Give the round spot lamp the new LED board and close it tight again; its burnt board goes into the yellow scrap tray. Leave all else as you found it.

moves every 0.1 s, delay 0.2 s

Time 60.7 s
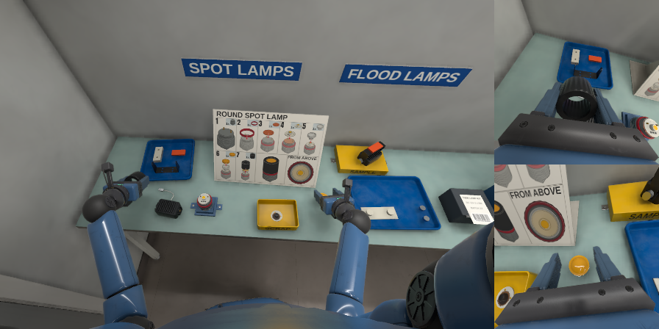C555 R575707360492564576599500511062e550654242 L406686361500564577600500501058e442655245

hold
hold
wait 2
R501506500
R501513500
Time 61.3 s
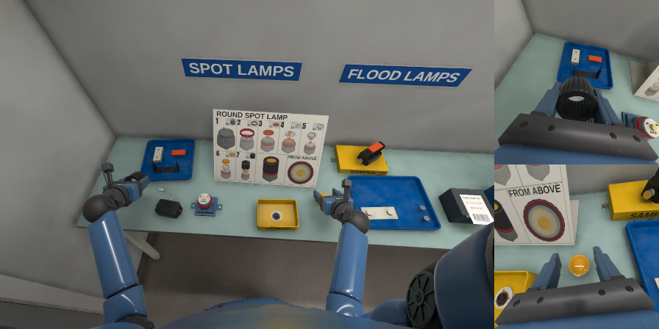C555 R575708360492564576599500511062e550655243 L406686361500564577600500501058e442655246

R500517500
R500519499
R500516499
R500511500
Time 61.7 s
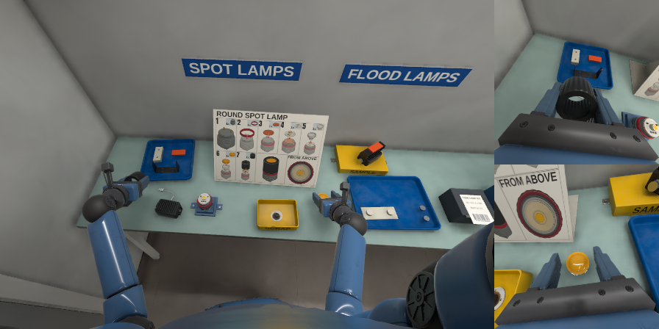C555 R575713360492564576599500511062e550655244 L406686361500564577600500501058e442655246

R500505500
hold
hold
R500499500500500500478
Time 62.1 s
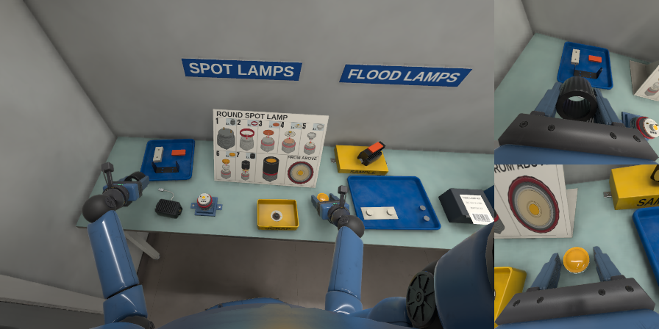C555 R575718360492564576599500511062e551655245 L406686361500564577600500501058e442655246

hold
hold
hold
hold
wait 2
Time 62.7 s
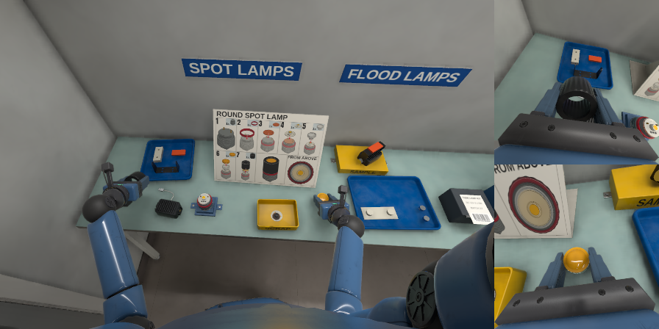C555 R575718360492564576599500511044e551655245 L406686361500564577600500501058e442655246

hold
R500490500
R500479500
R500466499
R496457499500499500500
R480456499500495500500
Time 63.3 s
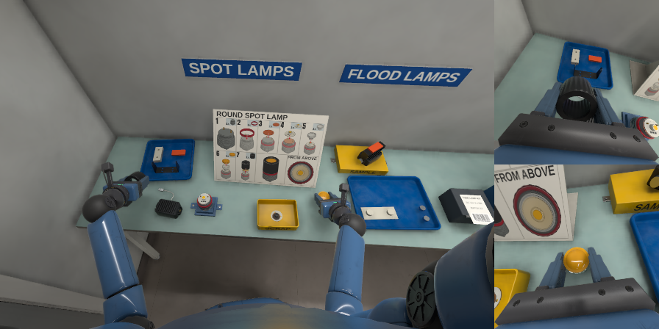C555 R575713360492564576599500511044e550655244 L406686361500564577600500501058e442655245

R461463499500491501500
R446478498500488501500
R438492498501485500500
R434498497501484500500
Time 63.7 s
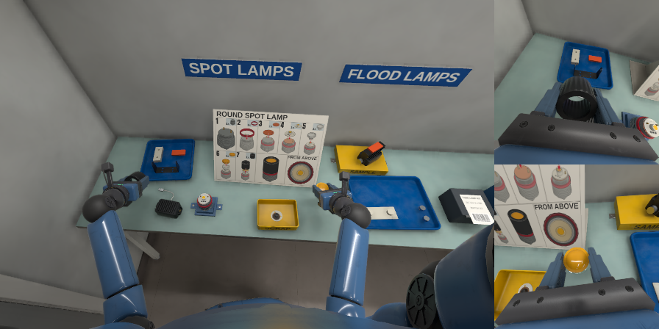C555 R567695360487565575598500517044e549654240 L406686362500564577600500501058e442655246

R434499497500484501500
R434499497500484501500
R434500496500484501500
R434500496500484501500
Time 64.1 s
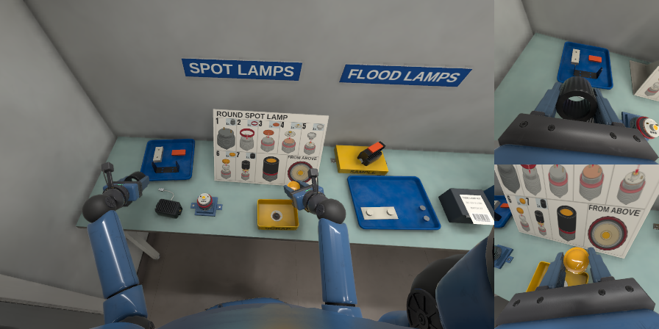C555 R539693359471564571592499539044e553654237 L406686362500564577600500501058e442655246

R434499497500484500500
R434499496500484500500
R434499496500484501500
R434499496500484501500
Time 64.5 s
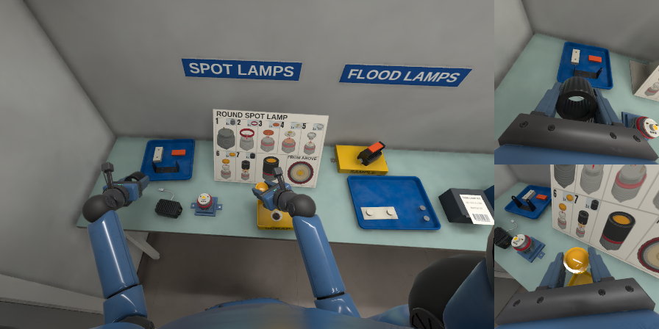C555 R510693357455565562581499559044e555655243 L406686362499564577600500501058e442655246

R435499496500484500500
R439499496500485500500
R445500496499486501500
R456504497499489501500
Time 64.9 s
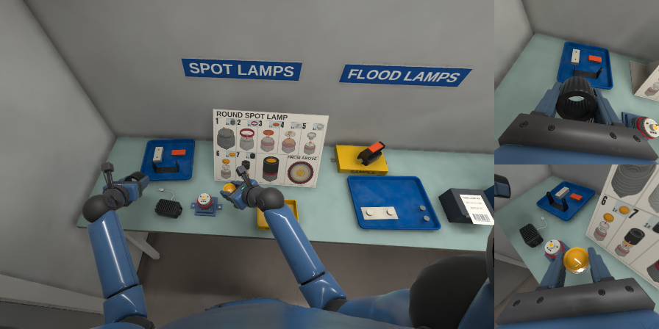C555 R481692355442565550565499576044e552655255 L406686361499564577600500501058e442655246

R468509498500492500500
R482512498501495500500
R494512499
R499507500
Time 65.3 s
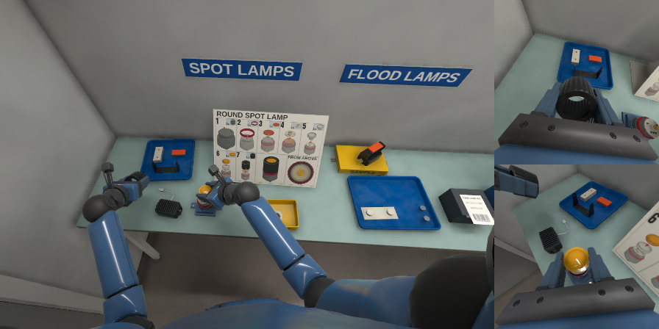C555 R462694354435565539551500586044e545654264 L406686361500564577600500501058e443655245

R501502500
hold
hold
hold
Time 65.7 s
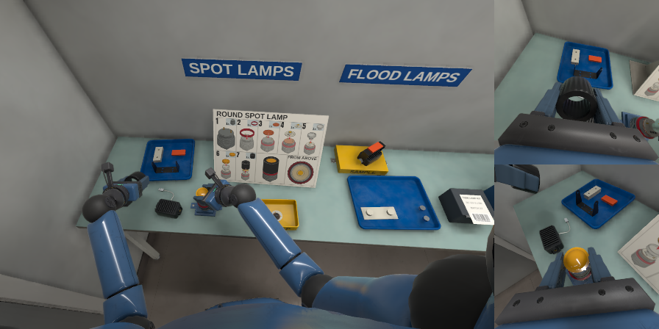C555 R460697354434564539550500587044e544653265 L406686361500564577600500501058e442655246

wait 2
R499501500
R498503501
R499504500
R500505500
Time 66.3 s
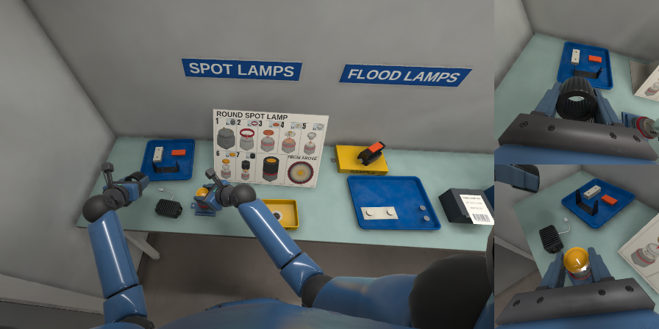C555 R460698354434564539550500587044e544653265 L406686361500564577600500501058e442655246

R500506500
R500504500
hold
hold
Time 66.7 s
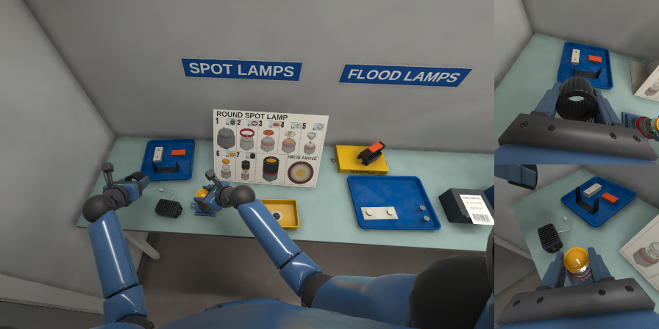C555 R460700354434564538550500587044e543653266 L406686362500564577600500501058e442655246

R500501500499500500519
hold
hold
hold
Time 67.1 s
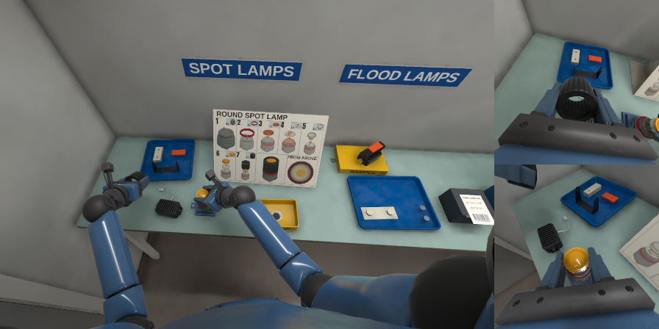C555 R460700354434564538550500587044e543653266 L406686362500564577600500501058e442655246

hold
hold
hold
hold
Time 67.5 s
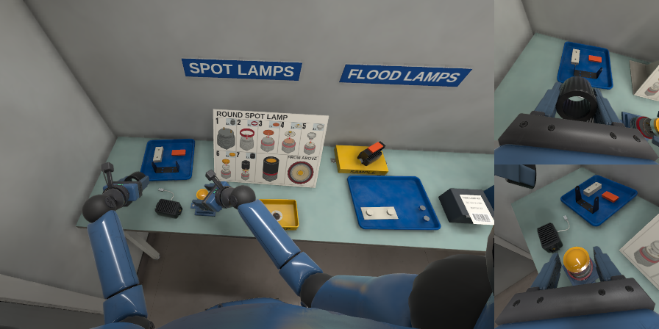C555 R460701354434564538550500587063e543653266 L406686361500564577600500501058e442655246

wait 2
R503491498 L508500499496501501500
R507482496500500500532 L517501497492502502500
R518475494500502500500 L530502496487504504500
R530473493501504500500 L543503494482506506500
